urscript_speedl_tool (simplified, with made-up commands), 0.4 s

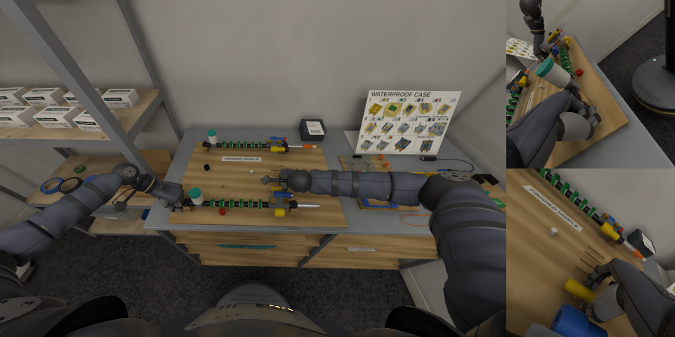R 127 603 400, 0 100 0, 3 0 100, 27, tips 15 26 125, 23 68 125, 7 68 126, -10 40 66, -21 39 60. L -298 615 313, 0 100 0, -100 0 2, 0, tips 35 -65 102, 20 -42 63, 6 -40 64, -10 -37 59, -22 -37 55. Base. Head 2 50. Camera 631, 0 77 64, 100 0 0

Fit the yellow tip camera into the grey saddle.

right: speedl(in_tool([0.000, 0.000, 0.003, 0.00, 0.00, 0.00]), a=5)
right: rq_move(243)
right: set_thumb([0.000, 0.016, 0.000])
right: set_index([0.000, -0.019, 0.000])
right: set_middle([0.000, -0.012, -0.001])
right: set_ring([0.000, 0.000, 0.000])
right: set_little([0.000, 0.000, 0.000])
left: speedl(in_tool([0.000, 0.000, 0.000, 0.00, 0.00, 0.00]), a=5)
left: rq_move(255)
left: set_thumb([0.000, 0.000, 0.000])
left: set_index([0.000, 0.000, 0.000])
left: set_middle([0.000, 0.000, 0.000])
left: set_ring([0.000, 0.000, 0.000])
left: set_little([0.000, 0.000, 0.000])
set_base([0.000, 0.000, 0.000])
set_head([0.00, 0.00])
